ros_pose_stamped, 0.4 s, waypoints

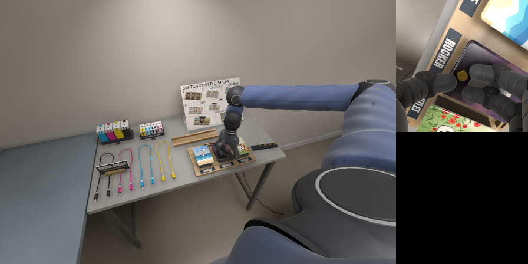R 540 -491 920, 1 1 -100, 98 19 1, 11, tips 0 -19 158, 15 18 160, -15 11 158. Base. Head -32 43. Camera 125 -53 1643, 62 -38 -69, -53 -85 0
pose: {position: {x: 0.5397, y: -0.4905, z: 0.9198}, orientation: {x: 0.635, y: 0.773, z: 0.005, w: 0.001}}
gripper: {position: 0.0108}
thumb: {thumb_x: 0.0000, thumb_y: -0.0186, thumb_z: 0.1584}
index: {index_x: 0.0152, index_y: 0.0184, index_z: 0.1600}
middle: {middle_x: -0.0152, middle_y: 0.0111, middle_z: 0.1582}
base: {forward: 0.0000, left: 0.0000, turn_left: 0.000}
head: {pan: -0.557, tilt: 0.750}

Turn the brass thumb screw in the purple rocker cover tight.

pose: {position: {x: 0.5451, y: -0.4871, z: 0.9203}, orientation: {x: 0.292, y: 0.956, z: 0.003, w: 0.002}}
gripper: {position: 0.0126}
thumb: {thumb_x: 0.0000, thumb_y: -0.0182, thumb_z: 0.1585}
index: {index_x: 0.0152, index_y: 0.0167, index_z: 0.1600}
middle: {middle_x: -0.0152, middle_y: 0.0168, middle_z: 0.1598}
